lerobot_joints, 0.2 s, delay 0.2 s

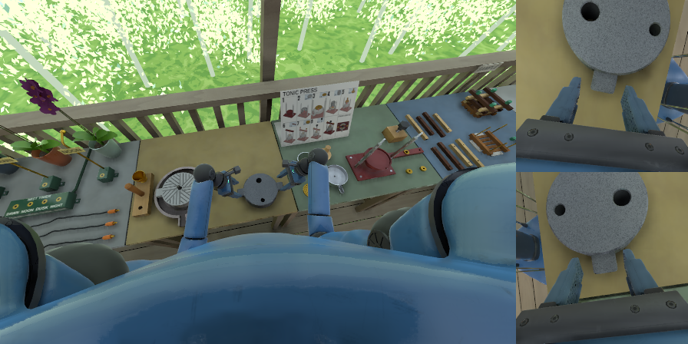R joints 10 -2 105 33 -109 85, 411 -157 841, -4 53 -85, 100 8 0, 58. L joints -11 -6 112 24 -98 113, 399 62 842, 5 -42 -91, -99 -13 0, 58. Torso joints 691. Base. Camera 94 -7 1597, 45 -5 -89, -11 -99 0
{"right_j1.pos": 9.7, "right_j2.pos": -1.5, "right_j3.pos": 105.3, "right_j4.pos": 32.8, "right_j5.pos": -109.0, "right_j6.pos": 85.1, "right_grip.pos": 62, "left_j1.pos": -11.1, "left_j2.pos": -6.0, "left_j3.pos": 112.5, "left_j4.pos": 23.7, "left_j5.pos": -97.7, "left_j6.pos": 113.5, "left_grip.pos": 62, "t1.pos": 691.2, "forward.pos": 0.0, "left.pos": 0.0, "turn_left.pos": 0.0}

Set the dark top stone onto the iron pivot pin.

{"right_j1.pos": 9.7, "right_j2.pos": -1.5, "right_j3.pos": 105.2, "right_j4.pos": 32.8, "right_j5.pos": -109.0, "right_j6.pos": 85.0, "right_grip.pos": 62, "left_j1.pos": -12.1, "left_j2.pos": -5.4, "left_j3.pos": 111.3, "left_j4.pos": 25.0, "left_j5.pos": -97.6, "left_j6.pos": 111.5, "left_grip.pos": 62, "t1.pos": 691.2, "forward.pos": -0.1, "left.pos": 0.2, "turn_left.pos": 0.0}
